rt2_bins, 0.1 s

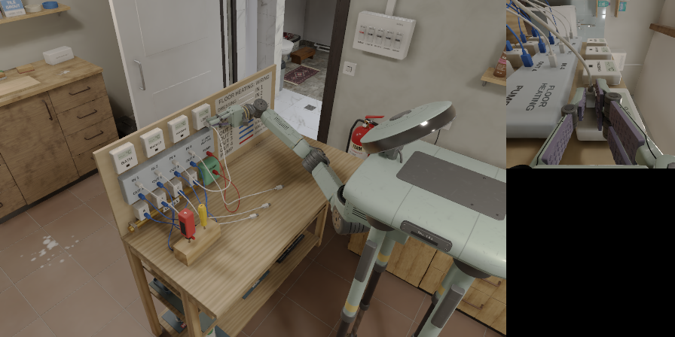R 909 -6 1134, 29 96 0, 0 0 100, 13. Base. Camera -51 908 1919, 49 -62 -62, -78 -63 1

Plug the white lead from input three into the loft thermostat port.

0 128 128 128 128 128 128 197 128 128 128
